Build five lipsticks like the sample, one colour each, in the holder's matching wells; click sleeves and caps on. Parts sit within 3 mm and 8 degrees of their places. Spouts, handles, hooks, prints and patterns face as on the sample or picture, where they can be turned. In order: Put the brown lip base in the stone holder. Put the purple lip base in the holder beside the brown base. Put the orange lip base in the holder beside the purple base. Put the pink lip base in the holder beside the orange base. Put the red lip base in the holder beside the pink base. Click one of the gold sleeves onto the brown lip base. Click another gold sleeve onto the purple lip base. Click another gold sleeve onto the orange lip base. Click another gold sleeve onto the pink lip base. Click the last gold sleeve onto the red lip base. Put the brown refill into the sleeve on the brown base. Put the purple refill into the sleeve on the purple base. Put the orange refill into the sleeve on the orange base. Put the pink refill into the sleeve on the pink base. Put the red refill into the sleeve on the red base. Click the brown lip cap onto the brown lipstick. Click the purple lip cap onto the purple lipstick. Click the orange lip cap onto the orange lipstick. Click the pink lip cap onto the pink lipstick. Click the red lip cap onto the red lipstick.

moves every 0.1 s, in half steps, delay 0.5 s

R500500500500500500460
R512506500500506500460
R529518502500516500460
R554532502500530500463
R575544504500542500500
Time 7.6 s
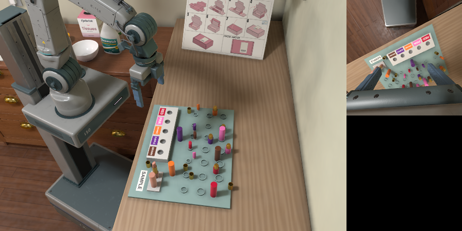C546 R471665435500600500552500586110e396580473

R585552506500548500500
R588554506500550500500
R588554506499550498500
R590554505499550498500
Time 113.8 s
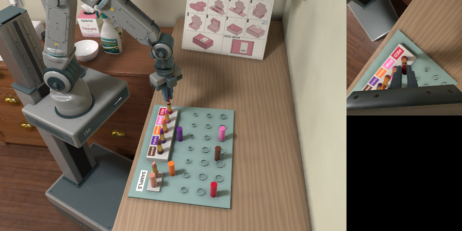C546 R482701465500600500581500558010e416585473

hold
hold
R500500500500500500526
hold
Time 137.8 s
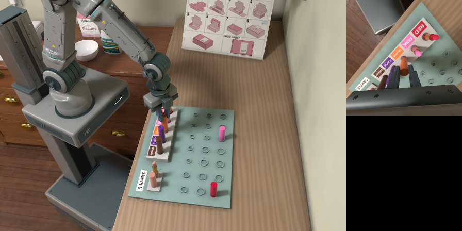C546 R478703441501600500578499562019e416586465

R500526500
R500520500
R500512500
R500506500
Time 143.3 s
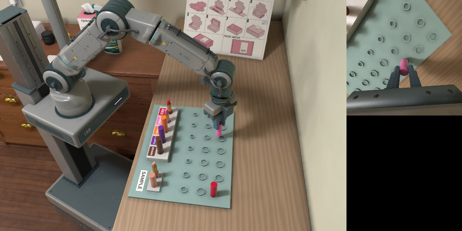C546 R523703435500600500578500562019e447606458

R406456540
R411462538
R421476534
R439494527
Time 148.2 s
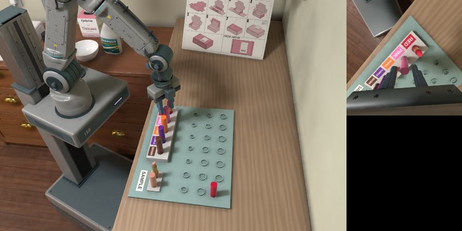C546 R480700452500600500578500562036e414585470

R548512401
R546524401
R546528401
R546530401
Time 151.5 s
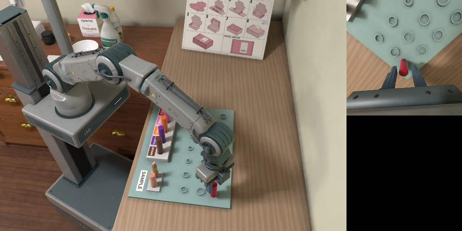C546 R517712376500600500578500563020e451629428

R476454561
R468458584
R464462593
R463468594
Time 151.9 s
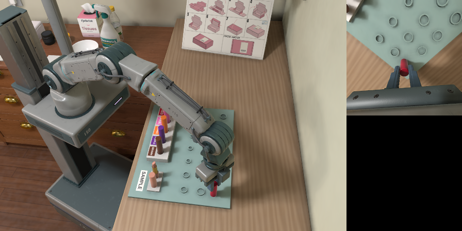C546 R517709376500600500578500563019e450627429

R463470594
R465470594
R464470593
R464470593
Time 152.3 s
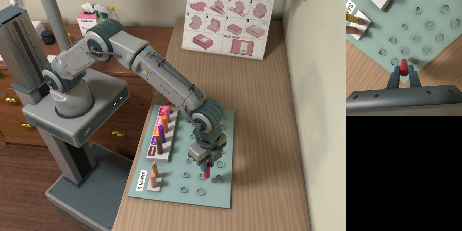C546 R511700392501600499578500563019e443611440

R464470593
R464470595
R463470594
R464470593
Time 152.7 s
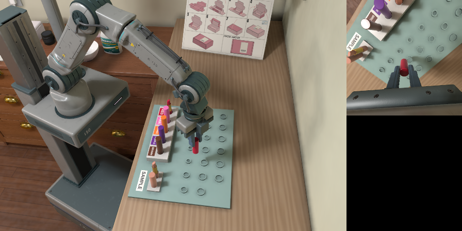C546 R503694412501600499578500562019e434598452

R464470593
R464472593
R464476595
R467490589
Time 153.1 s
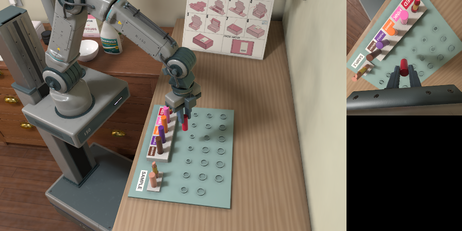C546 R495688432501600499578500562019e422589463

R471508575
R480520555
R489526529
R495522512
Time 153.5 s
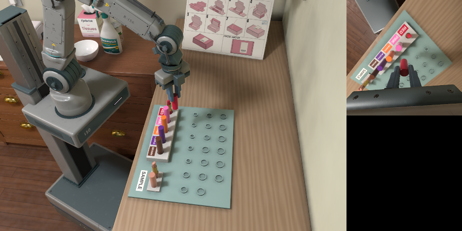C546 R486682452501600499578500562019e410583472

R498512501
hold
hold
hold
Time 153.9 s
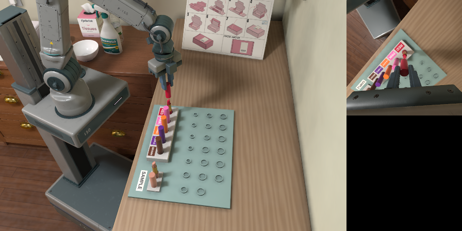C546 R482685465500600500578500562019e406582475

R500512500502500499500
R501524502
R501532502
R501532502
R500528500
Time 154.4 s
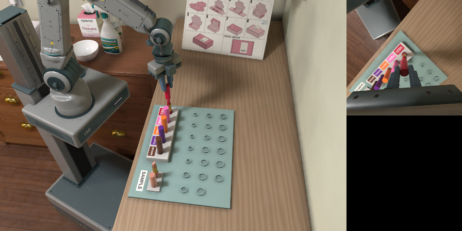C546 R481687465500600500578500562019e407582475

R499520498
R500510500
R500504500
hold
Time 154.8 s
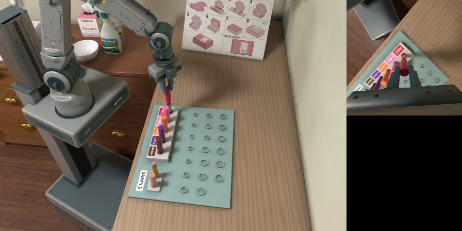C546 R482692465501600501578499562019e410583474

hold
R500516500
R500532500
R500536500
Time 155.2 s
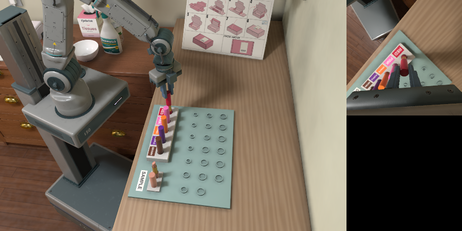C546 R482695465501600501578499562019e412584474

R500532500
R499526498499500498500
R500522500
R500522500
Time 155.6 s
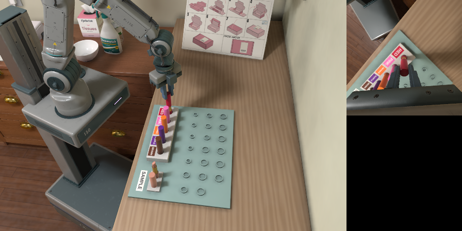C546 R482699465501600501578499562019e414584473

R500524500
R500526500
R500524500
R500518500
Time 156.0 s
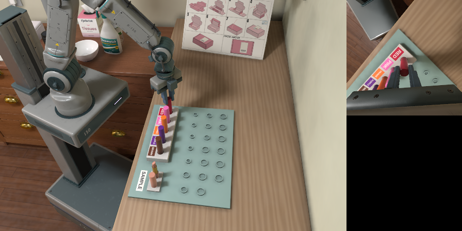C546 R482703465501600500578499562019e417585473

R500510500
R500504500
R500500500
R499498498
hold
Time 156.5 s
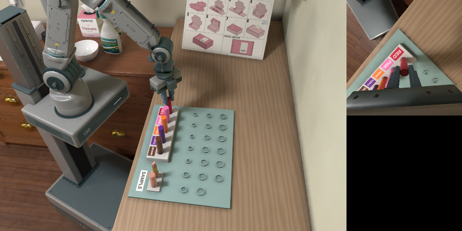C546 R482703465502600500578499562019e417585473

hold
hold
R500500500500500500522
hold
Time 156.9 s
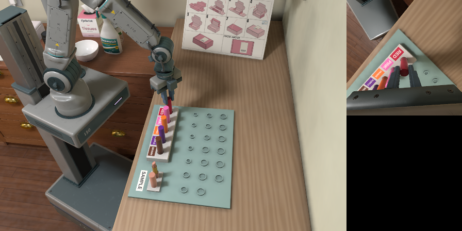C546 R482703465501600500578499562019e416585473

hold
hold
R500488500
R500470500
R498450501
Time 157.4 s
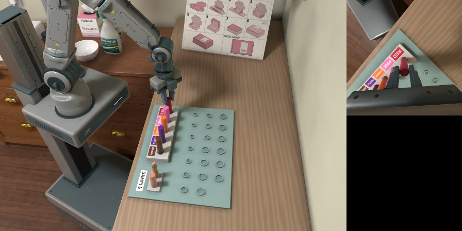C546 R482703465501600500578499562041e416585473

R494432501
R486426503
R473432506
R469450506
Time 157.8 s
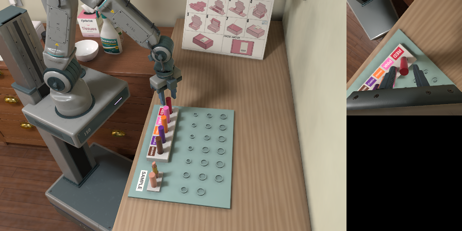C546 R482700465501600500578499562041e414584473

R473468506
R482484505
R492494502
hold
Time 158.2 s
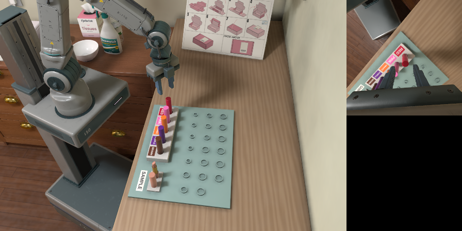C546 R478686466502600500578499562041e403581475

hold
hold
hold
hold
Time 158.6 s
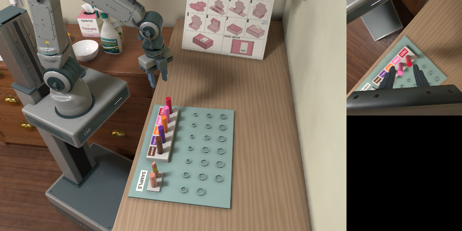C546 R474681467501600500578499562041e397580477

hold
hold
hold
hold
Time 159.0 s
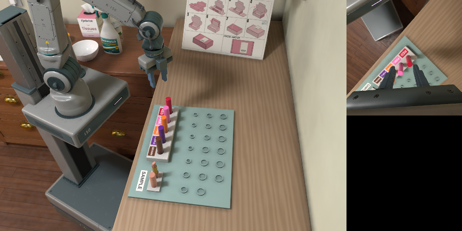C546 R474681466501600500578499562041e397580477

hold
hold
hold
hold
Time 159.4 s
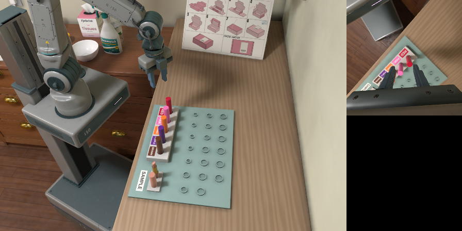C546 R474681466501600500578499562041e397580477

hold
hold
hold
hold
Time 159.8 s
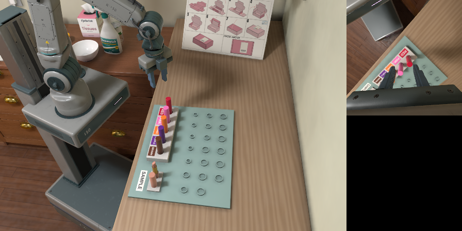C546 R474681466501600500578499562041e397580477

done
